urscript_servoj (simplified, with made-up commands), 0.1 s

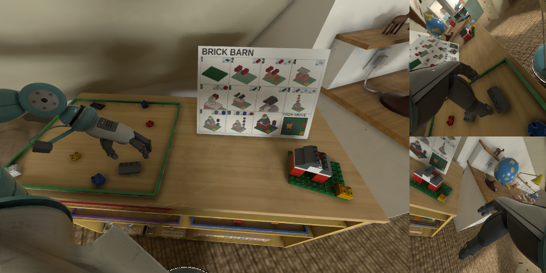R joints 19 82 27 138 78 -88 44, 455 -355 199, 0 0 -100, 100 0 0, 96, tips 15 -12 123, 21 106 124, 4 106 125. L joints 97 120 -93 137 111 -47 -47, 337 371 68, 1 0 -100, -62 78 0, 76, tips 15 -1 124, 24 -92 126, 7 -92 125. Torso joints 111. Base. Head 32 49. Camera 229 41 456, 56 35 -75, 53 -85 0
right: servoj([0.3315, 1.4261, 0.4672, 2.4029, 1.3532, -1.5284, 0.7597])
right: rq_move(0)
right: set_thumb([0.015, -0.012, 0.123])
right: set_index([0.021, 0.106, 0.124])
right: set_middle([0.004, 0.106, 0.125])
left: servoj([1.6928, 2.0863, -1.6198, 2.3876, 1.9388, -0.8231, -0.8198])
left: rq_move(52)
left: set_thumb([0.015, -0.001, 0.124])
left: set_index([0.024, -0.092, 0.126])
left: set_middle([0.007, -0.092, 0.125])
set_torso([0.111])
set_base([0.000, 0.000, 0.0000])
set_head([0.5594, 0.8559])

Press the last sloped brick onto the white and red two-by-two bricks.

right: servoj([0.3321, 1.4279, 0.4670, 2.4028, 1.3539, -1.5281, 0.7602])
left: servoj([1.7104, 2.1412, -1.6863, 2.3919, 1.9426, -0.8240, -0.8938])
left: rq_move(51)
left: set_thumb([0.015, 0.000, 0.124])
set_base([0.000, 0.000, 0.0001])
